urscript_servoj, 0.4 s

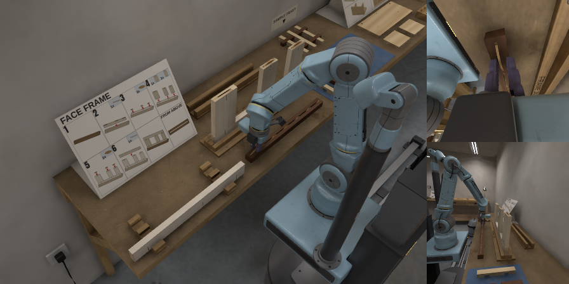R joints 1 6 24 140 -15 40 -75, 330 106 45, 0 0 -100, 100 1 0, 14. Torso joints 390. Base. Camera -240 849 1158, 47 -44 -76, -69 -73 0
servoj([0.0253, 0.1003, 0.4243, 2.4490, -0.2531, 0.6967, -1.3010])
rq_move(205)
set_torso([0.390])
set_base([0.000, 0.000, 0.0000])

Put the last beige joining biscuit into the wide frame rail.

servoj([0.0224, 0.1111, 0.4223, 2.4526, -0.2581, 0.6792, -1.2862])
set_base([0.000, 0.000, -0.0001])
